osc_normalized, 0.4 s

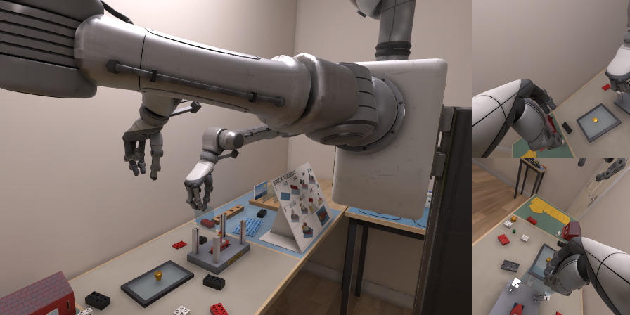R 563 0 1026, -6 -12 -99, 16 98 -13, 0, tips 18 46 133, 25 60 134, 6 62 134, -11 41 63. L 543 242 1198, 0 0 -100, -100 10 0, 47, tips 13 -19 134, 26 -82 136, 7 -83 136, -11 -43 71. Base. Camera -22 701 1387, 54 -82 -21, -83 -55 2

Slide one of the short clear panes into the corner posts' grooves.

[0.002, 0.105, -0.031, -0.296, 0.007, 0.032, 1.00, 0.000, 0.000, 0.000, 0.000, 0.000, 0.000, 0.000, 0.000, 0.000, 0.000, 0.000, 0.000, 0.000, 0.003, 0.000, 0.000, 0.000, 0.000, 0.09, 0.000, 0.000, 0.000, 0.000, 0.000, 0.000, 0.000, 0.000, 0.000, 0.000, 0.000, 0.000, 0.000, 0.000, 0.000]
